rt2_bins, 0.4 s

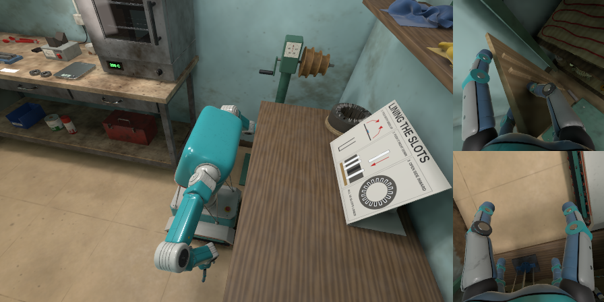R 103 -470 358, -25 1 -97, 86 45 -22, 126, tips 0 -73 123, 72 0 123, 0 72 123, -72 0 123. L 674 378 503, 77 -19 -62, -23 -97 1, 3, tips 0 5 122, 75 0 122, 0 -12 122, -89 0 115. Base. Camera 271 -837 1605, -11 70 -71, 98 19 3

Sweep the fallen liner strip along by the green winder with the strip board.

0 128 128 128 128 128 128 0 128 128 128 128 128 128 128 128 128 128 128 128 125 128 128 128 128 128 255 128 128 128 128 128 128 128 128 128 128 128 128 128 128 128
